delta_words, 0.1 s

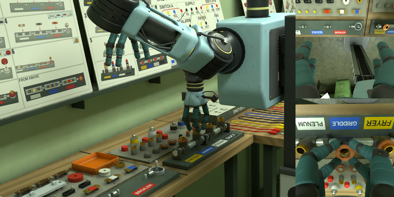R 145 507 1679, 0 100 0, -60 0 -80, 14, tips 19 -15 130, 19 15 131, -19 15 131, -19 -14 131. L -67 209 1403, 0 100 0, 60 0 80, 112, tips 19 66 131, 19 -66 131, -19 -66 131, -19 66 131. Base. Camera 597, -1 23 97, 100 5 0

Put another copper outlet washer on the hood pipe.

R down 6 close 13t500502499i500495498m500497499r500505498 L right 0 B500500500
